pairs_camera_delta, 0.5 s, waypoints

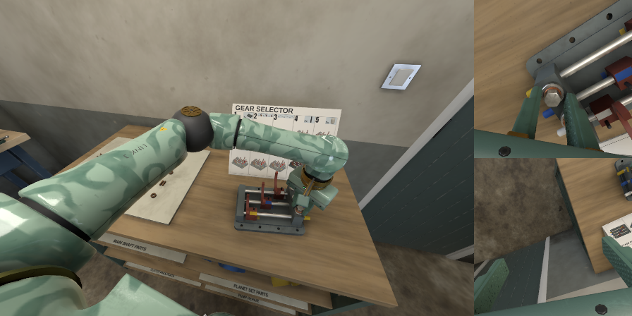R 509 -106 187, 0 75 66, -93 -24 27, 110. L 192 147 477, 0 75 66, -64 -51 58, 27. Base. Camera 525, 0 -75 -66

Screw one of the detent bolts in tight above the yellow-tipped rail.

R: position x=+0 y=+0 z=+0 | L: position x=+0 y=+0 z=+0 rotation rx=+0.0 ry=-33.8 rz=-29.8
